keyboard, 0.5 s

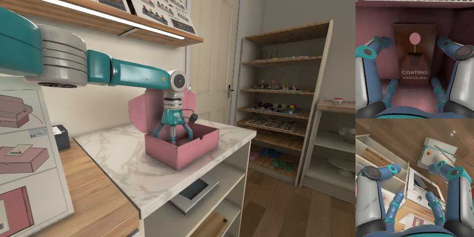R 304 -27 137, -1 100 -1, -79 -1 -61, 61, tips 0 -38 123, 38 0 123, 0 37 123, -37 0 123. L -16 214 496, 0 100 0, 3 0 -100, 94, tips 0 54 123, 54 0 123, 0 -54 123, -54 0 123. Base. Head 24 14. Camera 256, 0 24 97, 100 0 0

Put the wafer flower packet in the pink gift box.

L> a1 r19 x1
